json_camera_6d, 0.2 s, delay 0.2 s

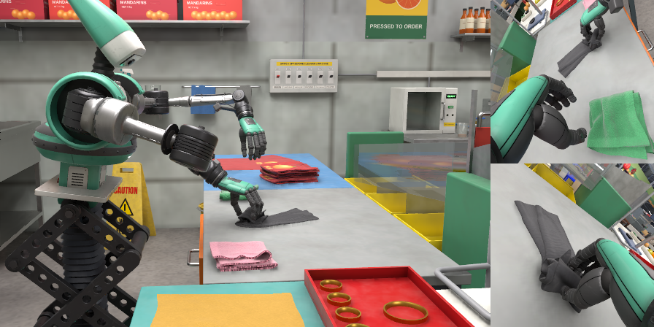R 15 157 1540, 26 96 10, 95 -23 -23, 21, tips 15 26 124, 21 61 126, 4 63 126, -13 62 122, -27 67 110. L 11 -31 1852, 0 99 17, -41 -15 90, 47, tips 15 -16 124, 21 -78 125, 4 -78 126, -13 -78 122, -28 -80 109. Base. Camera 1240, 0 -99 -17
{"right": {"position": [0.015, 0.157, 1.540], "rotation": [0.197, -0.155, 0.968, 0.946, -0.230, -0.229], "gripper": 0.021, "thumb": [0.015, 0.026, 0.124], "index": [0.021, 0.061, 0.126], "middle": [0.004, 0.063, 0.126], "ring": [-0.013, 0.062, 0.122], "little": [-0.027, 0.067, 0.110]}, "left": {"position": [0.011, -0.031, 1.852], "rotation": [-0.912, 0.064, -0.405, -0.410, -0.152, 0.899], "gripper": 0.047, "thumb": [0.015, -0.016, 0.124], "index": [0.021, -0.078, 0.125], "middle": [0.004, -0.078, 0.126], "ring": [-0.013, -0.078, 0.122], "little": [-0.028, -0.080, 0.109]}, "base": [0.000, 0.000, 0.000]}

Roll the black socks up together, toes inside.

{"right": {"position": [0.019, 0.159, 1.539], "rotation": [0.197, -0.155, 0.968, 0.946, -0.231, -0.229], "gripper": 0.000, "thumb": [0.015, 0.035, 0.124], "index": [0.021, 0.050, 0.125], "middle": [0.004, 0.054, 0.125], "ring": [-0.013, 0.054, 0.122], "little": [-0.027, 0.058, 0.110]}, "left": {"position": [0.011, -0.031, 1.853], "rotation": [-0.912, 0.064, -0.405, -0.410, -0.152, 0.899], "gripper": 0.048, "thumb": [0.015, -0.016, 0.124], "index": [0.021, -0.078, 0.125], "middle": [0.004, -0.078, 0.126], "ring": [-0.012, -0.079, 0.122], "little": [-0.028, -0.080, 0.109]}, "base": [0.000, 0.000, 0.000]}
